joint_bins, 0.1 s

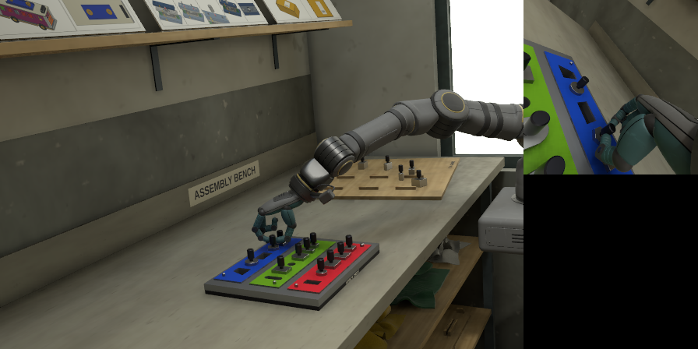R joints -37 69 44 44 -83 45 61, 503 528 34, 16 10 -98, 87 45 19, 4, tips 15 26 91, 15 48 92, 5 37 53. Torso joints 442. Base. Camera -131 1539 433, 52 -83 -21, -85 -51 -10

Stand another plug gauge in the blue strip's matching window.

128 128 128 128 128 128 128 25 128 127 128 128 129 128 128 128 128 128 128 128 128
